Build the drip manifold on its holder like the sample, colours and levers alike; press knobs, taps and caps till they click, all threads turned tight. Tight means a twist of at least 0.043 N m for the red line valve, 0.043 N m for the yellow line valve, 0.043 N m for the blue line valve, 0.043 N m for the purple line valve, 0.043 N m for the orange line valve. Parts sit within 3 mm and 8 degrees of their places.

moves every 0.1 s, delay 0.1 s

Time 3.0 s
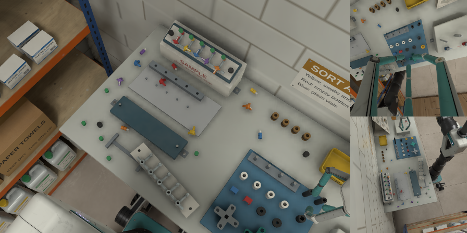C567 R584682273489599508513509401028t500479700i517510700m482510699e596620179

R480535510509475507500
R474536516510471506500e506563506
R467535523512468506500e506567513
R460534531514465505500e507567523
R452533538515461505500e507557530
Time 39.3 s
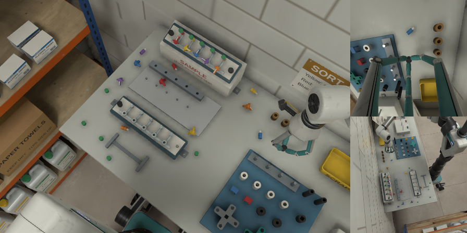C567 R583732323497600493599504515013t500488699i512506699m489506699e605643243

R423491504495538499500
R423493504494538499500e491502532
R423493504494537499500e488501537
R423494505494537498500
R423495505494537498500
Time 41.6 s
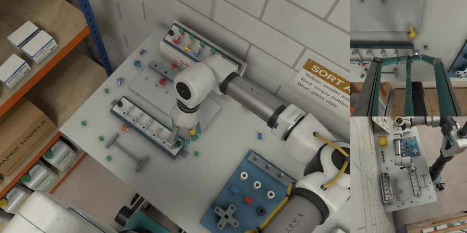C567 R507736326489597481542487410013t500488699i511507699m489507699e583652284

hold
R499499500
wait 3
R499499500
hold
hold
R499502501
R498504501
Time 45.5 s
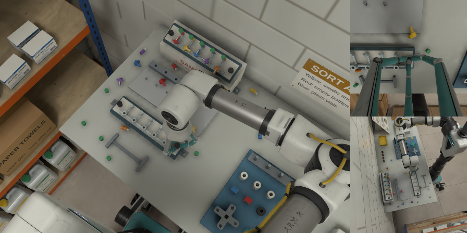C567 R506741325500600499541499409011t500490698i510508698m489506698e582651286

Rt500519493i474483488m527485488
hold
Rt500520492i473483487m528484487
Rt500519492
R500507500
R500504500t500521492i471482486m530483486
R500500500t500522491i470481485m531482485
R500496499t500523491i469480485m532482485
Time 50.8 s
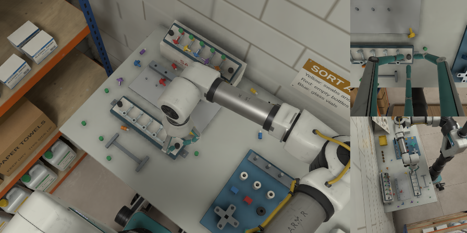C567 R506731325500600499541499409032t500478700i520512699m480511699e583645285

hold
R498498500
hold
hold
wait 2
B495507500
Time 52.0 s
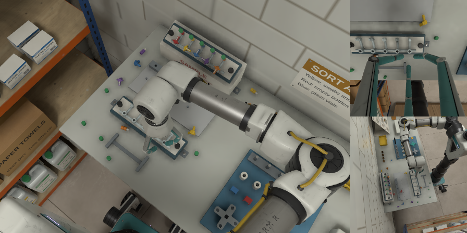C567 R485730324500600498541498409032t500478700i520512699m480511699e561645286

B470541499
B476532500
B485521500
B493508500
hold
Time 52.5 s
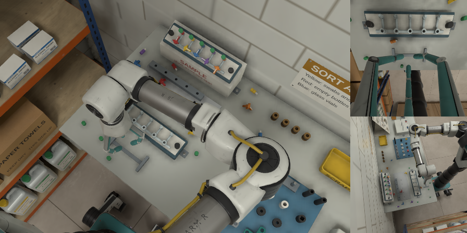C567 R466730323501600498541498409032t500478700i520512699m480511699e544644282

hold
hold
hold
R495499501
hold
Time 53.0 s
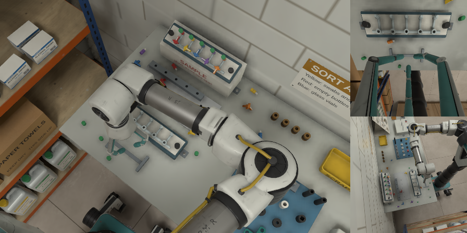C567 R468730322500600499541499409032t500478700i520512699m480511699e545644282

hold
hold
hold
hold
R523499502498510500500t500502500i498499500m502499500
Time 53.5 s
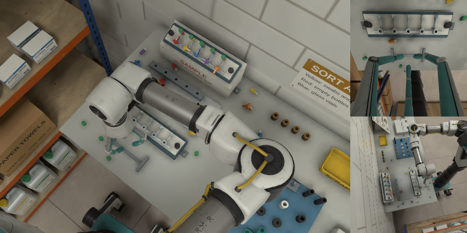C567 R467730322500600498541498409032t500478700i520512699m480511699e544644283

R548498505496520500500t500506498i493496498m507496498
R569498508494529499500t500501500i499499500m501500500
R576499508493531499500
R576501508493532498500m497502501
R576502508493532497500
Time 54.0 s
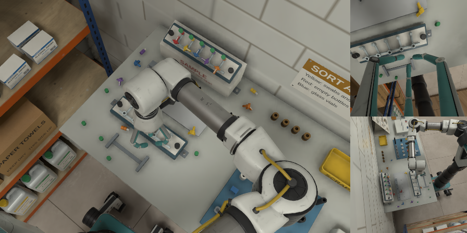C567 R492730325499600491506491401029t500479699i518510699m482511699e554644269

R575504508493532496500
R575505508493531496500
R575505509493531495500
R576505508493531494500
R575505508493531493500
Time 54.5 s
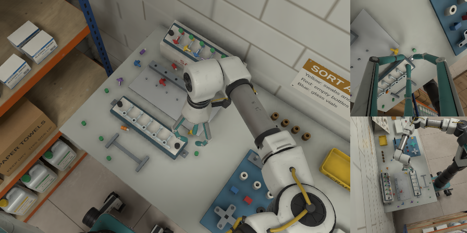C567 R527732329498598480457481412029t500479700i518510699m482511699e558644262

R574506508493530493500
R572508508493529493500
R569509507494528492500
R566511507494527492500
R563512506494525492500
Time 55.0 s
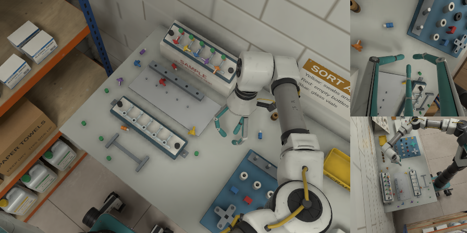C567 R554736332497596472426479436029t500479700i518510699m482511699e556646265

R561513506494524492500
R556513506495522492500
R539509504496516493500
hold
hold
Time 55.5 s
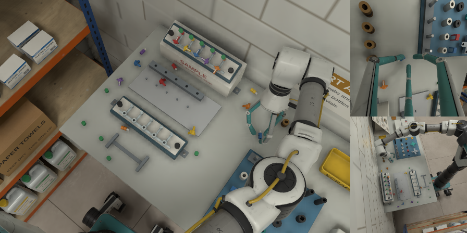C567 R575741334496594466410482460029t500479700i518510699m482511699e548650277

R500499499
hold
hold
hold
hold
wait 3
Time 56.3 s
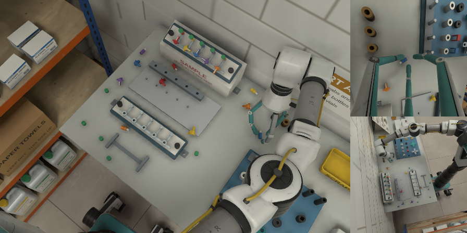C567 R575741334497594466410483461029t500479700i518510699m482511699e548650277

R497498499
hold
R497498499
R497498499
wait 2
Ri497498501
Ri493496498
Ri493496498
Ri493496498
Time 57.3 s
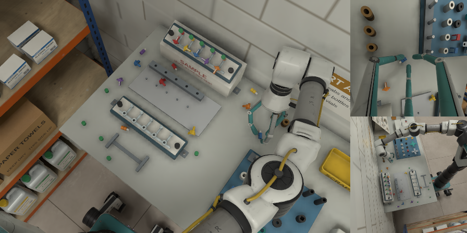C567 R575741334497594466410483461025t500479700i513508699m482511699e548649276

Ri493496497
Ri493496497
Ri493496497
Ri493496497
Ri493496497
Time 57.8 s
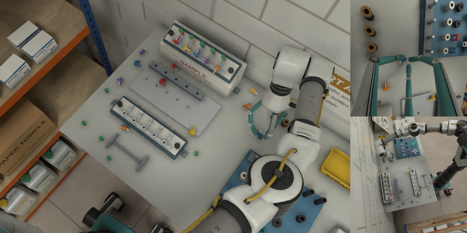C567 R575741334497594466410483461018t500479700i503502695m482511699e548649276

Ri493496497
Ri493496496
Ri493496496
Ri493496496
Ri494497496
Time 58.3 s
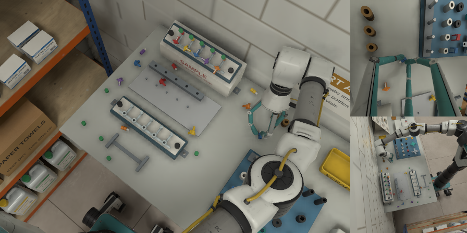C567 R575741334497594466410483461021t500479700i492495689m482511699e548649276

R498501499i496497497
R499507498i497498497
R499511498i498499497
R499514498i498499498
R498511499i498499498
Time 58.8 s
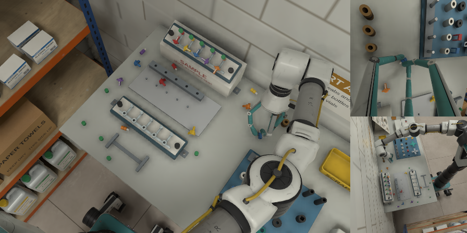C567 R575743334497594466410483461026t500479700i486492684m482511699e548651277

Ri498499498
hold
R498499499
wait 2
Rt500503501m503498501
hold
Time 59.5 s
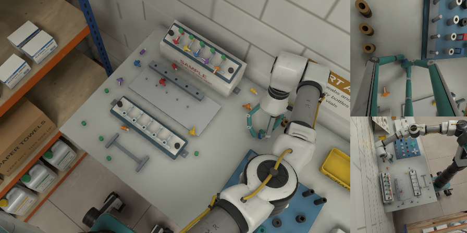C567 R575746334497594466410483461027t500479700i484491682m482511699e547652277

Rt500504500
Rt500505499m504497500
Rt500505499m504497499
Rt500505500m505497500
hold
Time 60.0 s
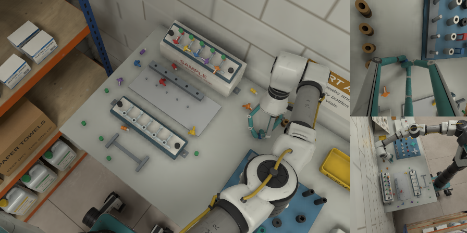C567 R575746334497594466410483461018t500486699i484491682m488507700e547652277

Rt500503500m503499500
Rt500504499m504497499
Rt500505499m505496498
Rt500505498m506495497
Rt500505498m505494497
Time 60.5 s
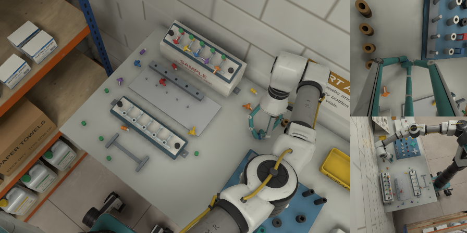C567 R575746334497594466410483461015t500489700i484491682m490507700e547652277

Rm504493497
Rt500504498m503492498
R494492500501498502500
R486481501503495506500
R473476502506489513500
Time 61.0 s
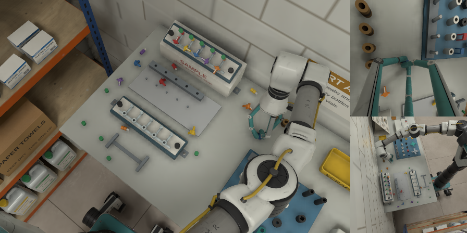C567 R574745334496594466410482460014t500490699i484491682m489505700e548651276

R458479504509482520500
R446486505513476526500
R439491507515473529500
R437492507518473529500e509514480
R436493507520473528500
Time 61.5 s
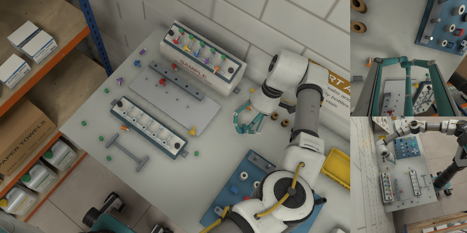C567 R554739337475594476435466433014t500490699i484491682m489505700e554653267

R435493508522473527500
R435494507524474527500
R435495508526475526500
R436495507528476525500
R436495507529477524500
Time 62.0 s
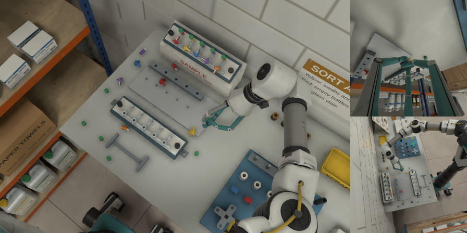C567 R526736341447584490479475405014t500490699i484491682m489505700e556662259

R436495508531478523500
R435496508532480522500
R435496508534481522500
R440500507532484520500
R449507506528487516500
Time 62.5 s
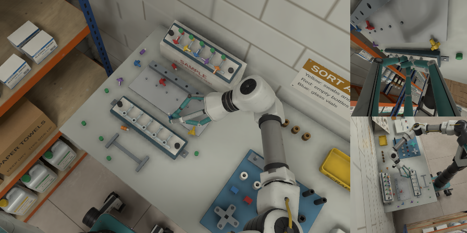C567 R495733345421562504513522403014t500490699i484491682m489505700e552677253

R463510505521491511500
R478508503
hold
hold
hold
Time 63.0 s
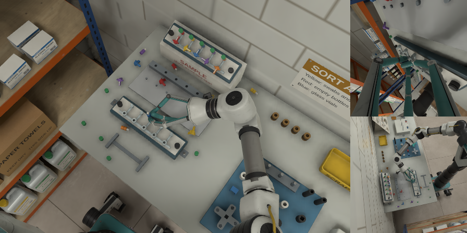C567 R486736346415552508517541410014t500490699i484491682m489505700e548684252

hold
hold
R499499499
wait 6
R499500500
hold
hold
hold
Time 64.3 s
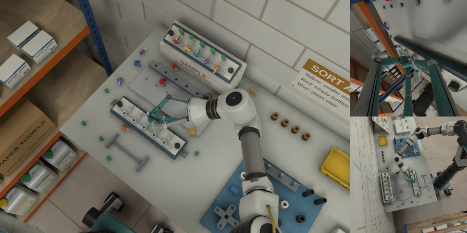C567 R486736346415552508517541410014t500490699i484491682m489505700e548684252

R499501498501500497500
R499503498502500494500
R499504498502500494500
R499503498501500496500
R500502499
R501501499
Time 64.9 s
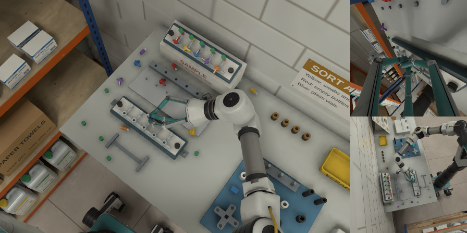C567 R486738346418557509519542411014t500490699i484491682m489505700e549683251

R501500499
R501500499
R501502499500500505500
R501504500500500511500
R500506500501500516500
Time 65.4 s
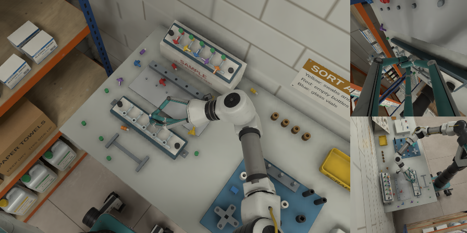C567 R487739346416553509517542411014t500490699i484491682m489504700e548685251

R500506500501500517500
R499504500501500512500t500498501m501502500
Rt500499501m502503500
R498500500m502504500
Rt500501501
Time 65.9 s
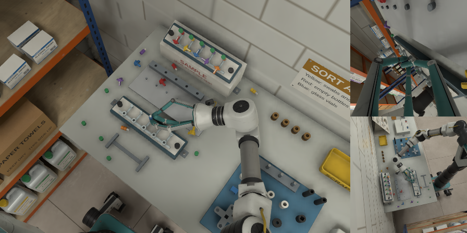C567 R487739346408539509511545411014t500489699i484491682m491507700e544690252

Rm500499500
R498499499500500500500t500501501m499498500
hold
R498499499t500500499
Rt500499499
Rt500497499
Rt500498499
Rt500499499
Rt500501500
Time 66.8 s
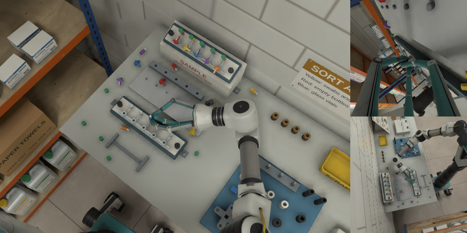C567 R487740346408539509511545411015t500488699i484491682m491506700e544690252

Rt500502501
Rt500495500m497501499
Rt500497499
Rm496501500
Rt500495500m495502500
Rt500494501m495503500
Rt500494501m495503500
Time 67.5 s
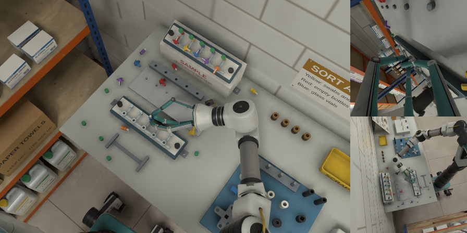C567 R487739346408539509511545411025t500480699i484491682m484509699e544690252

Rm496503501
hold
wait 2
R499487500
R498478500
R499478500
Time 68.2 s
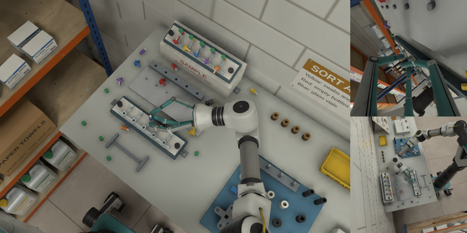C567 R487738346408539509510545411029t500478699i484491682m481511700e545689252

R498487499
hold
hold
hold
R501484517t500502500i531518518m503498500
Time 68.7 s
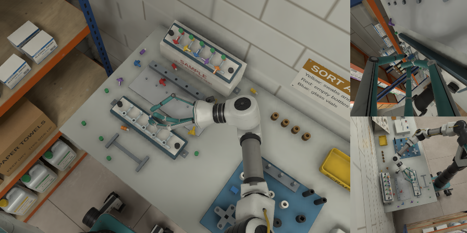C567 R487734346408539509511545411029t500478699i484491682m481511700e546688251

R502471533501499499500i529517517m503498499
R501466538509495494500t500506498i519511511m509495497
R499472529517491487500t500499500i508505503m500499500
R497481516525486481500t500503499i499499499m504497499
R495486507528483479500t500506499i494497498m507496498
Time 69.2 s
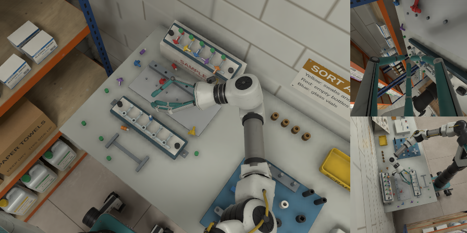C567 R488724357412547508523556421021t500481699i512507699m486508699e545681262

R495490503529480478500t500510497i488493495m512493495
R495491502528479478500t500498501i506503502m496503502
R494491501527477478500e509477506
R494492501525475478500t500494503
R494492500524473478500
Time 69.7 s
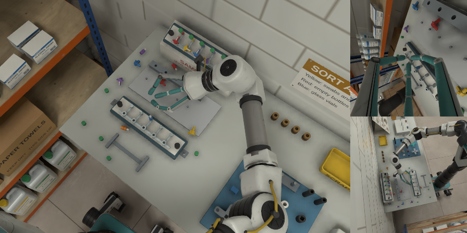C567 R487722358430571507565567465023t500482699i515508699m485509700e548673264

R493493501522472478500
R493493500521471478500
R493494500519470479500
R493494500517468479500
R493495500516467479500
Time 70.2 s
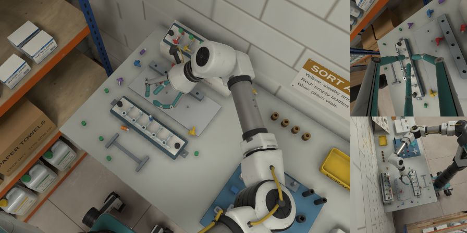C567 R487721358449586505586550511023t500482700i516509699m485509700e549664270

R492495499514466479500
R492495499512466479500
R492496498510465480500
R492498496508465480500
R491505488506464480500
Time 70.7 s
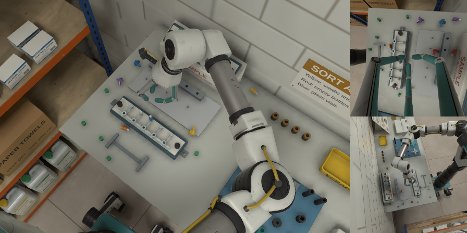C567 R485721357477597502575516564023t500482700i516509699m485509700e546655278

R490513479504464480500
R490521471502466482500
R491528469501470484500
R494530476500479489500
R496528486
